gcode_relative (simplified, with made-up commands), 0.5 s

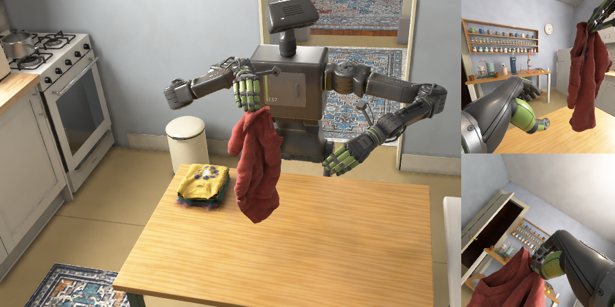R 573 26 560, 80 29 -53, 49 19 85, 0, tips 15 35 124, 20 48 125, 4 49 126, -12 47 122, -28 49 109. L 529 238 356, 25 -73 -64, -88 10 -46, 55, tips 15 -12 124, 21 -82 125, 4 -82 125, -12 -82 121, -27 -84 109. Base. Camera 1893 431 1352, -77 -29 -56, -29 95 -9

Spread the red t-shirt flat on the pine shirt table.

T2 G91 G1 X18.5 Y-26.0 Z10.8 A-12.6 B10.0 C-4.2 S55.4
